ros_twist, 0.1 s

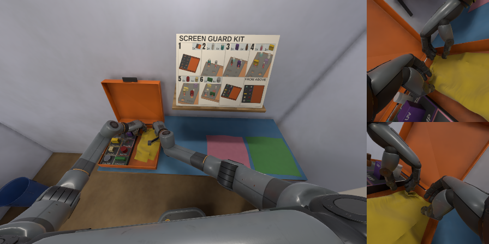R 628 138 44, 33 29 -90, 90 18 39, 23, tips 17 27 123, 25 67 125, 6 66 124, -14 64 121. L 626 229 41, 15 -10 -98, -70 69 -18, 21, tips 17 -28 124, 25 -66 124, 6 -64 125, -14 -66 121. Base. Head -5 50. Camera 127 -6 718, 64 -6 -77, -9 -100 0

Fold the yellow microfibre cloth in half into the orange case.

right_twist: {linear: {x: 0.000, y: 0.000, z: 0.000}, angular: {x: 0.00, y: 0.00, z: 0.00}}
right_gripper: {position: 0.022}
right_thumb: {thumb_x: -0.001, thumb_y: 0.017, thumb_z: 0.000}
right_index: {index_x: 0.000, index_y: 0.000, index_z: 0.000}
right_middle: {middle_x: 0.000, middle_y: 0.000, middle_z: 0.000}
right_ring: {ring_x: 0.000, ring_y: 0.000, ring_z: 0.000}
left_twist: {linear: {x: 0.000, y: 0.000, z: 0.000}, angular: {x: 0.00, y: 0.00, z: 0.00}}
left_gripper: {position: 0.022}
left_thumb: {thumb_x: 0.000, thumb_y: 0.000, thumb_z: 0.000}
left_index: {index_x: 0.000, index_y: 0.000, index_z: 0.000}
left_middle: {middle_x: 0.000, middle_y: 0.000, middle_z: 0.000}
left_ring: {ring_x: 0.000, ring_y: 0.000, ring_z: 0.000}
cmd_vel: {linear: {x: 0.000, y: 0.000}, angular: {z: 0.00}}
head: {pan: 0.00, tilt: 0.00}
